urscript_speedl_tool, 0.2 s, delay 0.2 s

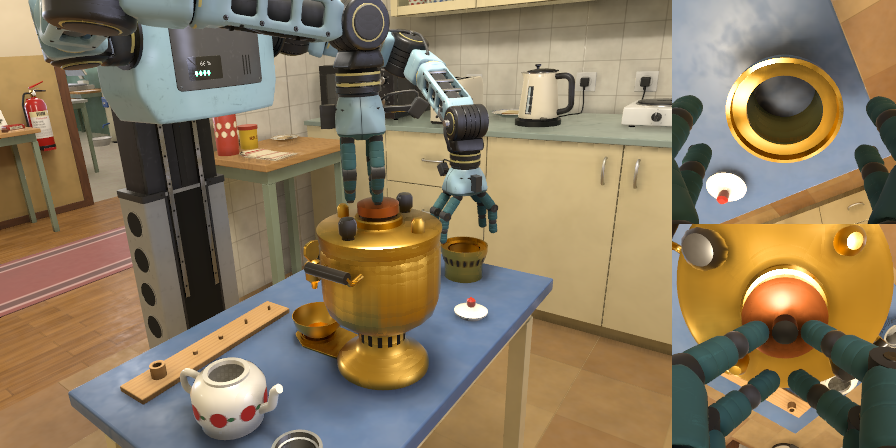R 27 195 699, 0 100 0, 2 0 -100, 20, tips 19 -17 131, 19 19 131, -19 10 128, -19 -11 128. L 243 372 1001, 0 100 1, 94 0 35, 104, tips 19 60 131, 19 -60 131, -19 -60 131, -19 60 131. Base. Camera 476, -2 33 95, 100 6 0

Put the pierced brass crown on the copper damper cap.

speedl(in_tool([0.003, 0.003, -0.033, 0.00, 0.00, 0.00]), a=5) # right
rq_move(197) # right
set_thumb([0.000, 0.000, 0.000]) # right
set_index([0.000, 0.000, 0.000]) # right
set_middle([0.000, 0.006, 0.002]) # right
set_ring([0.000, 0.000, 0.000]) # right
speedl(in_tool([0.000, 0.000, 0.000, 0.00, 0.00, 0.00]), a=5) # left
rq_move(16) # left
set_thumb([0.000, 0.000, 0.000]) # left
set_index([0.000, 0.000, 0.000]) # left
set_middle([0.000, 0.000, 0.000]) # left
set_ring([0.000, 0.000, 0.000]) # left
set_base([0.000, 0.000, 0.00])
